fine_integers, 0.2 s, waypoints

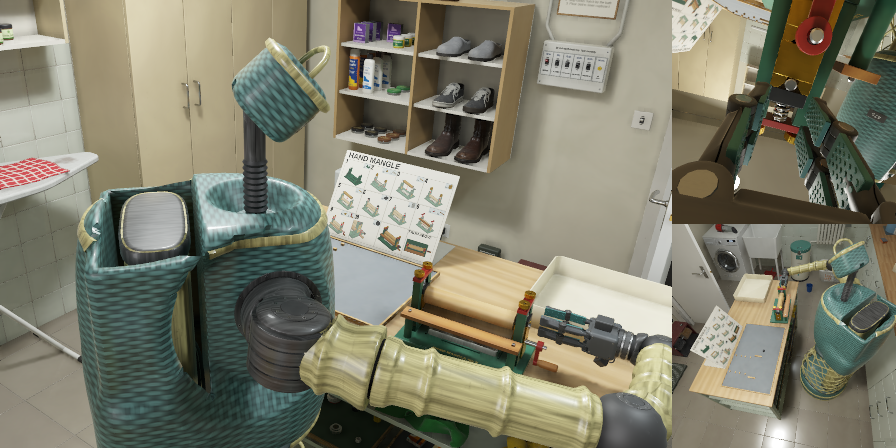R 723 -15 136, -71 71 -1, -71 -71 0, 36. Base. Camera -95 -1025 908, 25 87 -41, 96 -26 4
72268,-1529,13622,-17645,7377,17566,3564,0,0,0

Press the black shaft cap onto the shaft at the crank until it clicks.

72177,-1498,19095,-17620,7387,17561,3563,-17,0,11
